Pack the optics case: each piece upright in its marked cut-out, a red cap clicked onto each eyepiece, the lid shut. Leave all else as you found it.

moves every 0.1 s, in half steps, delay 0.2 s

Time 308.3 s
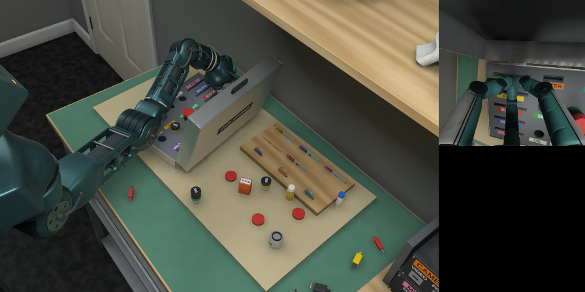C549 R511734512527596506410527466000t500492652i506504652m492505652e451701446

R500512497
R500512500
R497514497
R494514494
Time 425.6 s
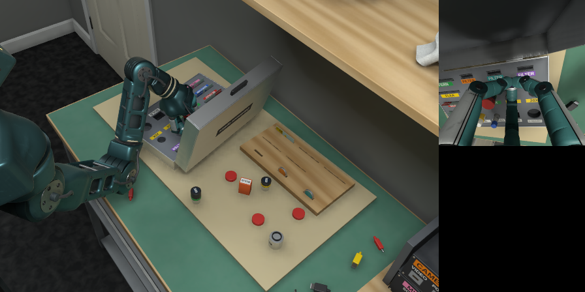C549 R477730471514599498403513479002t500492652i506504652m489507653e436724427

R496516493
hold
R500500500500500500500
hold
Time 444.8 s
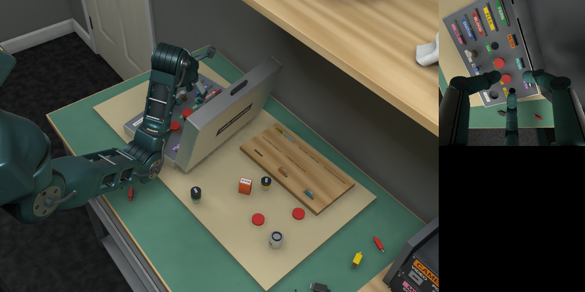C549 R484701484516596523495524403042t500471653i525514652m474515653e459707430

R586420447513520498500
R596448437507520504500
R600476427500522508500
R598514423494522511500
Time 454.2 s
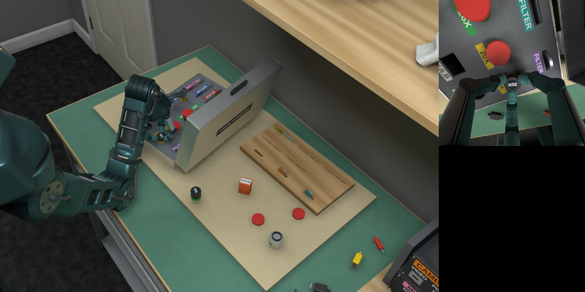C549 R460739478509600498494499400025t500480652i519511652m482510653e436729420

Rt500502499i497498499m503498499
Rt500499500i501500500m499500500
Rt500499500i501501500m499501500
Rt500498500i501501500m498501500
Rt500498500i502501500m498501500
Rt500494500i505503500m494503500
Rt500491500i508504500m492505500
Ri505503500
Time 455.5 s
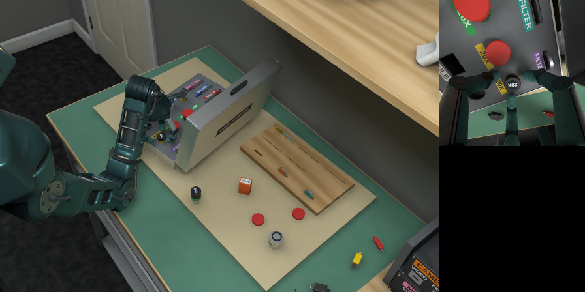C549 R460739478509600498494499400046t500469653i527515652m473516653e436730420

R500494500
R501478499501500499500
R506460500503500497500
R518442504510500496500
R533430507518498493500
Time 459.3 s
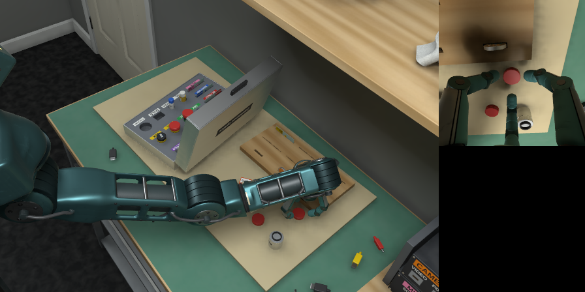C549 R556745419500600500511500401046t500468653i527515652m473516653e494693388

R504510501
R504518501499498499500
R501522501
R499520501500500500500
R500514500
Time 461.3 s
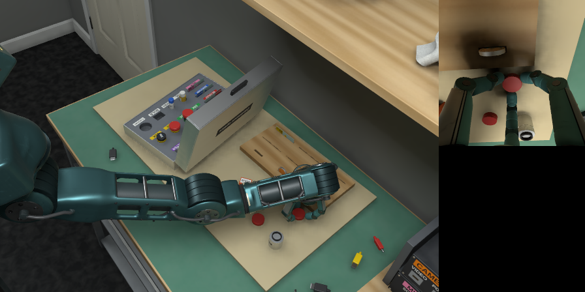C549 R557750419500600500511500401031t500477653i521512653m478512653e494692388

R483442517507500501500t500509496i489494495m511493495
R472428526511500503500t500512495i486492493m515492493
R458414540516500504500t500511495
R448406547516500504500
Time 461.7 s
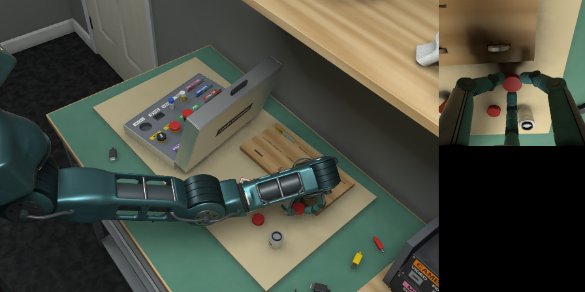C549 R555741421500600503511503401029t500478652i519511652m479512653e493695388

R442400553517500503500i488493494
R438400554517500503500m514492493
R435400554517500503500
R435402554514500503500
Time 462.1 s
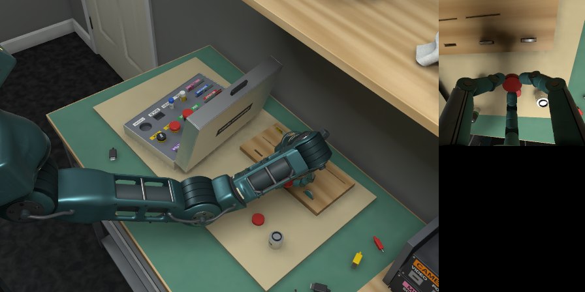C549 R544721431498599515511515402028t500479652i519511652m480512652e490698392

R433406557514500503500
R431408559516500501500
R425412559516500501500
R421414560514500500500
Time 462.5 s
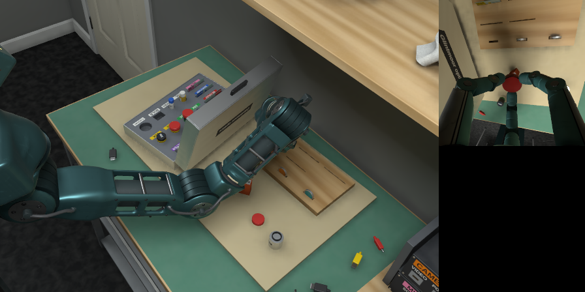C549 R530701443497597525511525404028t500479652i519511652m480512652e490697398

R417424561511498500500
R411436567510498499500
R404458571507498499500
R400482576507500499500
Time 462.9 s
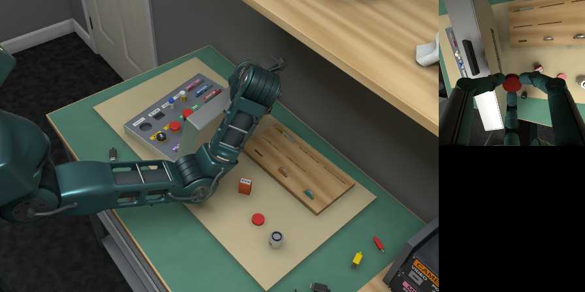C549 R514684456498594534512534407028t500479652i519511652m480512652e487693407

R399518571503500500500
R403546564499500499500
R410572554493502499500
R417586544490504499500
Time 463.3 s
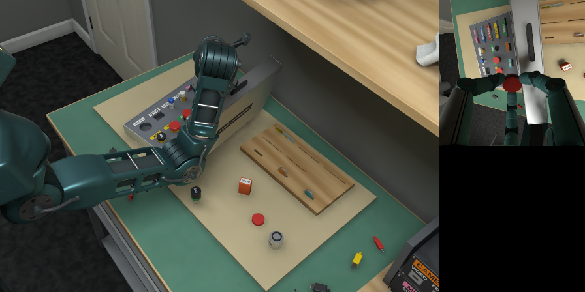C549 R493683470499593537512537408028t500479652i519511652m480512652e476699420

R422598530484506502500
R428606519480508503500
R434612510477508503500
R438610506473508502500
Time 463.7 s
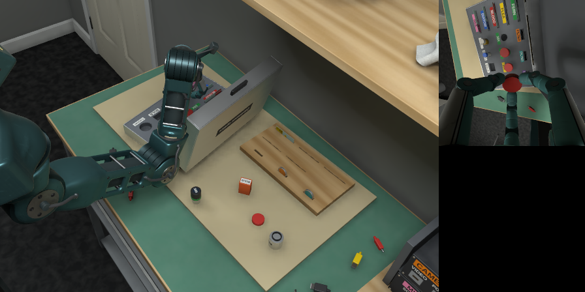C549 R476701478500596529509528405028t500479652i519511652m480512652e459713425

R443604500470508502500
R452594498470506502500
R467576496477506500500
R482556496484504499500
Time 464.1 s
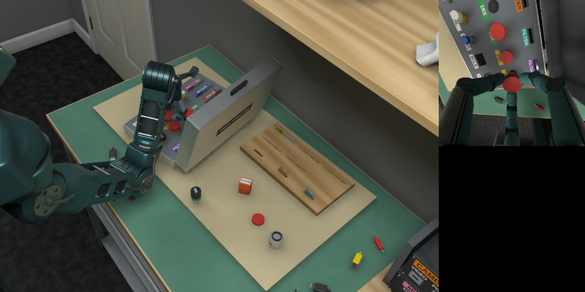C549 R464724479500600510503510401028t500479652i519511652m480512652e445723424

R491532497
hold
hold
hold
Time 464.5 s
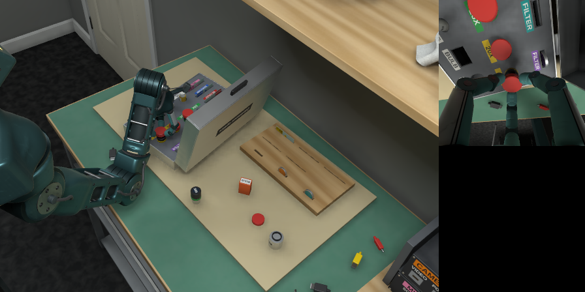C549 R460734478501600500501500400028t500479652i519511652m480512652e441726422

hold
hold
R501498501
hold
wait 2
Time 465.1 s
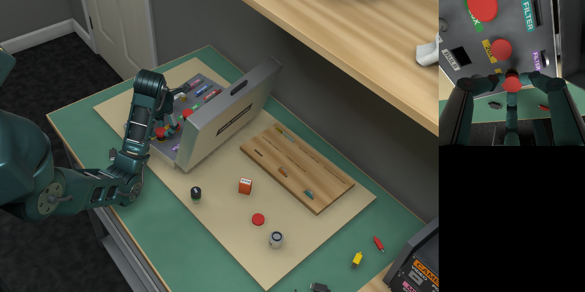C549 R461734478501600500501500400028t500479652i519511652m480512652e441726422

R500502500
R500506500
R500508500
R500510500
R500510500
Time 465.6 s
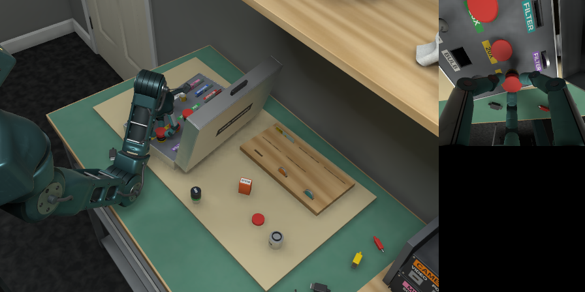C549 R461735478501600500501500400028t500479652i519511652m480512652e441727422

R500510500
R500510500
R500510500
hold
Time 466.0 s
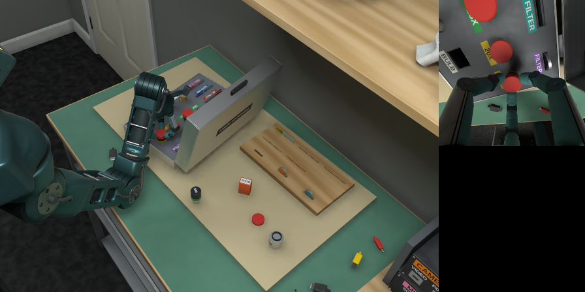C549 R461737478501600500501500400028t500479652i519511652m480512652e440728421

hold
hold
R500502500t500516493i481489490m521487488
R500504500t500522489i474485484m528483482
R500510500t500522488i473485483m528483481
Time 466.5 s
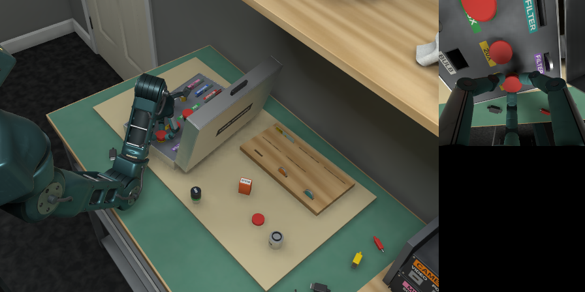C549 R461737478501600500501500400028t500479652i519511652m480512652e440728420

R500516500t500522488m528483481
R500522500499500501500m528483482
R500528500m527483483
R500534500
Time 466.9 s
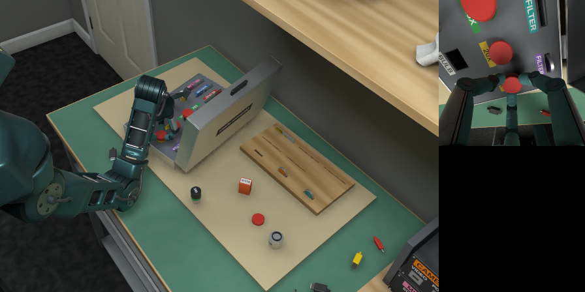C549 R461738478501600501501501400026t500479652i518511651m480511651e440729420

R500538500
hold
R500528500
hold
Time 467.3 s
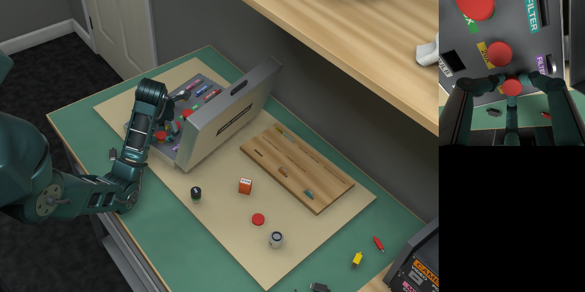C549 R461740478501600501501501400026t500480651i518510651m481511651e439729418

hold
R500508500t500511495i486492493m515492493
R500494500t500501500i499500500m501500500
R500490500t500499500i501500500m499500500
R499488499t500499500i501500500m499500500
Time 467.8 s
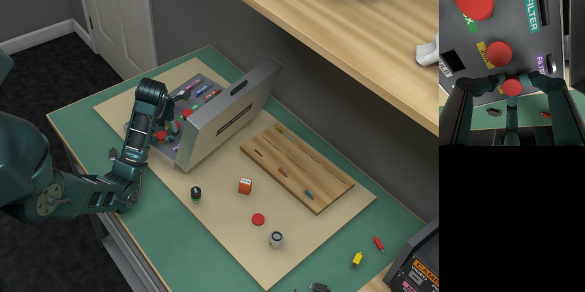C549 R461740478500600500501500400028t500479651i519511651m480512651e440729419

R499490499t500499499i501501499m499500499
R500490500t500498499m499501499
R501478501501500499500t500493500i506503500m495503500
R507460501503500497500t500493501i506503501m495503501
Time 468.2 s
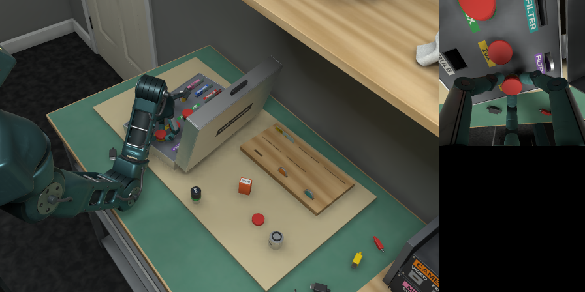C549 R460738478500600500501500400032t500476651i521512651m478513651e440728420

R518442504510502493500
R534430505515502490500
R551414508521504487500i501501501
R564402509524504484500
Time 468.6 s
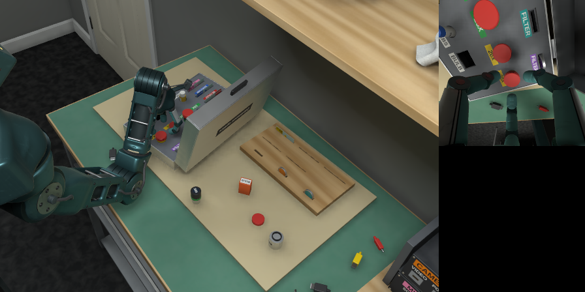C549 R464727479505600506500506400044t500470652i526515652m473515652e443724424

R572396507524506484500
R575396504523506486500t500499500
R578396498518504487500
R581398492515504487500
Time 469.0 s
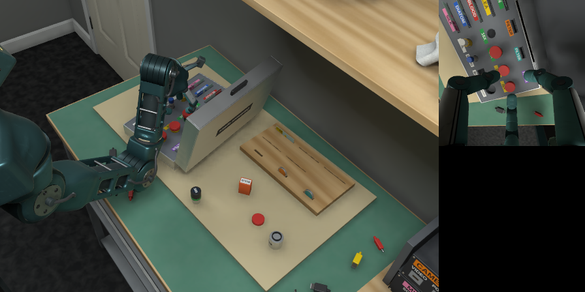C549 R478706481515596522498523403045t500469652i527516653m473515652e454714428

R586402487513502490500
R592412484510502493500
R603424478510502496500
R613442477
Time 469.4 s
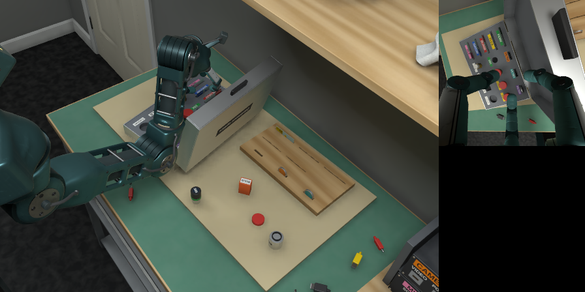C549 R496686479522593530498532405046t500469652i527516653m473515652e468700428

R621468476504500499500
R623498481503498497500
R614538489501496496500
R603570498499496496500
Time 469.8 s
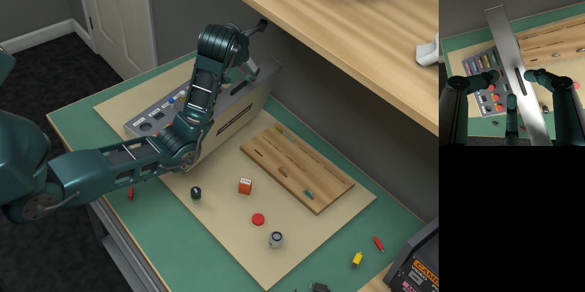C549 R520679475523591533499535406046t500469652i527516653m473515652e481690420

R589594506499496496500
R578606512497494494500
R567614518497492492500
R555620524496492490500
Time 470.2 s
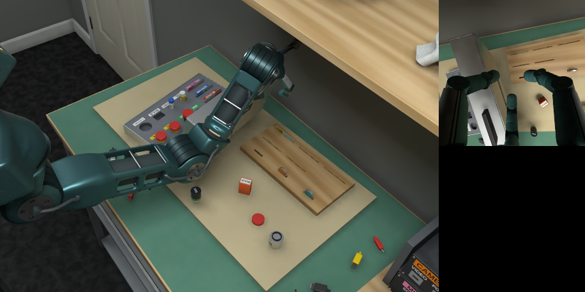C549 R540695475524591533503533406046t500469652i527516653m473515652e484692414

R544624532496490487500
R531624539493488484500
R520616542493486482500
R513606538493486482500
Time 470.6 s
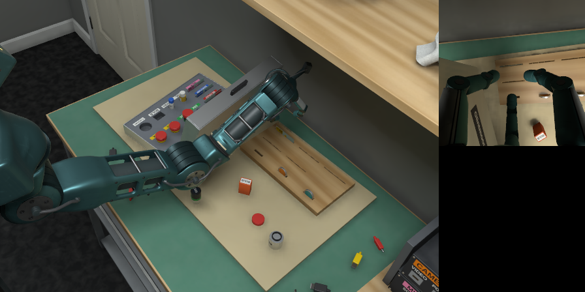C549 R550719481529590531511529405046t500469652i527516653m473515652e483695413

R507586530494490486500
R502564518496492490500
R500534508
hold
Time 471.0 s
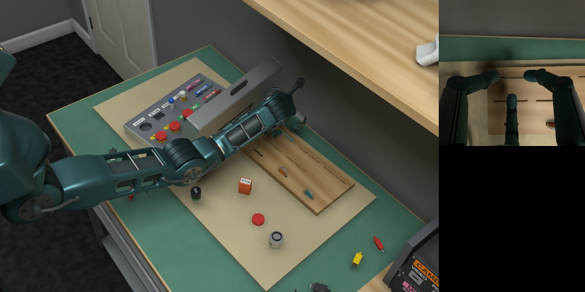C549 R552737487535589530521524405046t500469652i527516653m473515652e481695416

hold
hold
Rt500485500i509505500m507496501
Ri510506500m506496501
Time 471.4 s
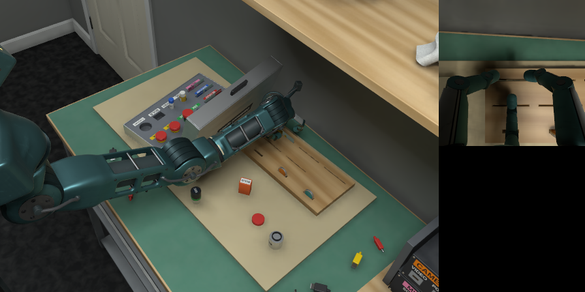C549 R553739487536588530522523405046t500469652i527516653m473515652e481695416

Rt500489500i510506500m507496501
Ri507504500m509495499
Rm510494498
Rm510494497
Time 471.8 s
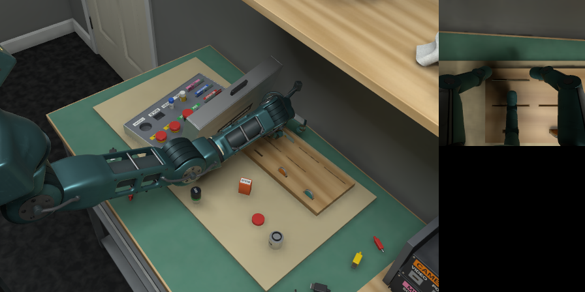C549 R552739487536588530522523405057t500454652i538522653m481511653e481695416

Rm510494497
Rm510494496
Rm509495496
hold
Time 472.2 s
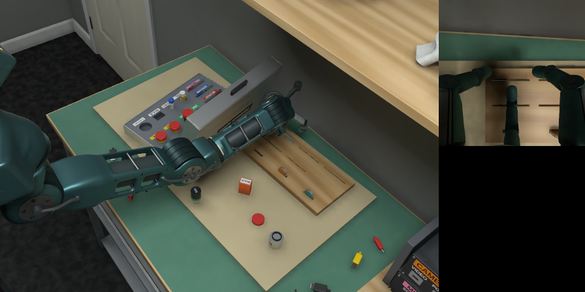C549 R552739487536588530522523405049t500454652i540523653m494504650e481695416

hold
R499506501
R499514501
R499520501
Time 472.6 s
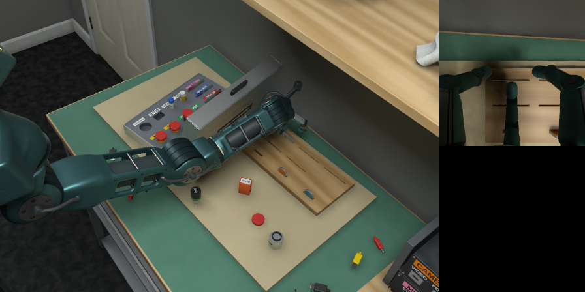C549 R552739487536588530522523405045t500454652i540523653m499501647e481695416

R500520500
R500520500
R500518500
R500514500
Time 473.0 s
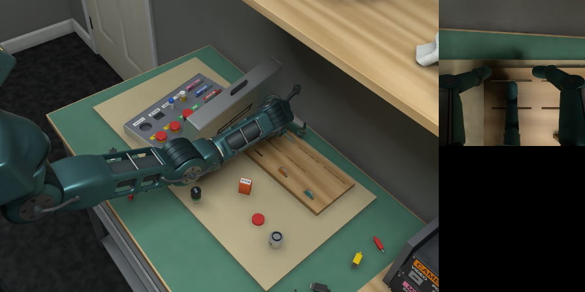C549 R552743487536588530522523405045t500454652i540523653m499500647e481696416

R500512500
R499510499m499500501
R500508500m497502503
R500506500m495503504
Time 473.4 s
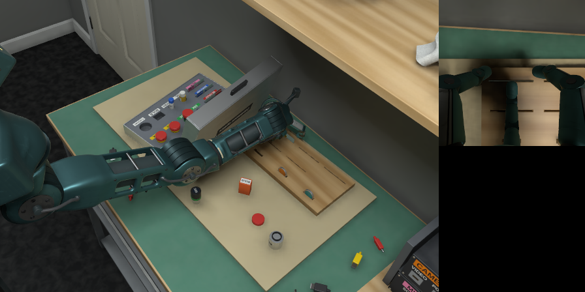C549 R552745487536588530522523405046t500454652i540523653m502499645e481696416

Rm497502502
Rm500500499
hold
Rt500507501i494497500m503498498
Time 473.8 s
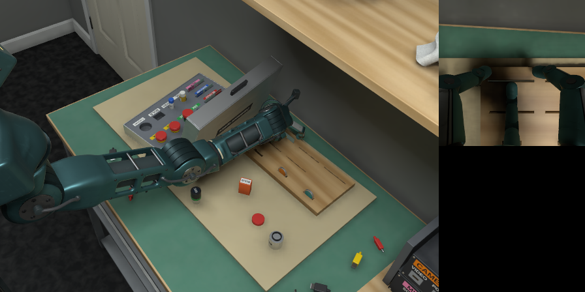C549 R552746487536589530522523405046t500454652i540523653m498501648e481696416

Rt500503502i497498501
Rt500504502m502499499
Rt500504502i497498501
Ri497498501
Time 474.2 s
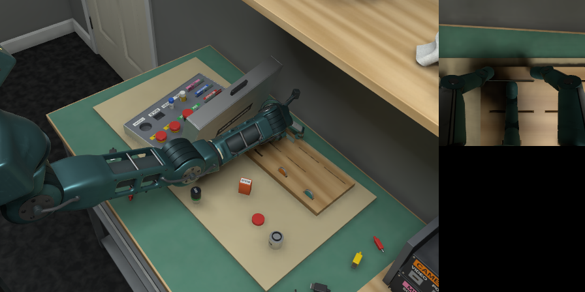C549 R552746487536588530522523405040t500458654i537521653m500500646e481696416

Rt500505501
Rt500506500i497498501
Rt500507500i497498501
Rt500507500i497498501
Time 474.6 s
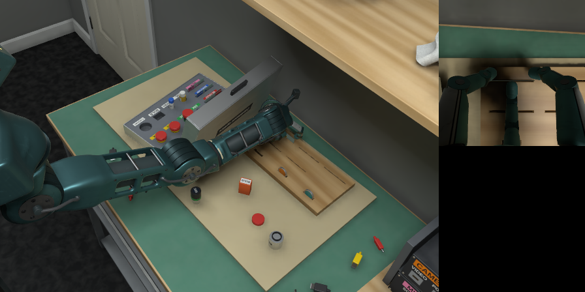C549 R552746487536588530522523405033t500465655i533519654m501500646e481696416

Rt500507500i496498501
Rt500508499i496498500
Rt500509498i495497500m500500499
Rt500510497i495497499
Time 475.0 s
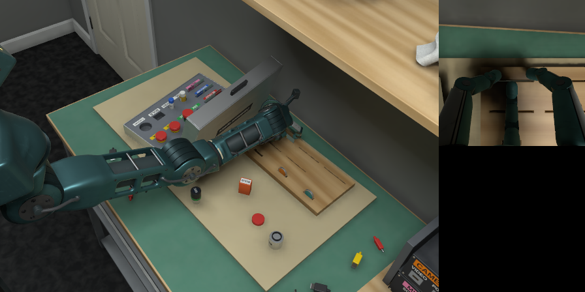C549 R552746487536588530522523405024t500473655i529517656m500500646e481696416

Rt500511497i495497500m502499498
Rt500510496i495497499m503498497
R501502499t500510497i495497500m505497497
R501504499t500510496i495497499
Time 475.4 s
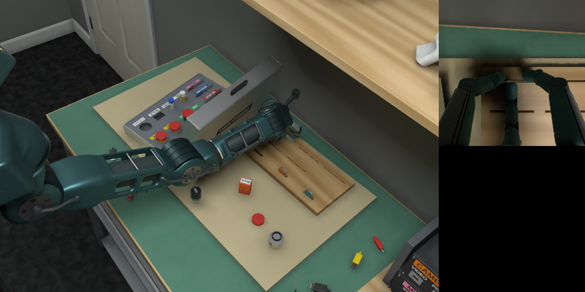C549 R552746487536588530522523405017t500479654i523514655m499501646e481696416

hold
hold
Rt500496499i503502500m501499501
hold
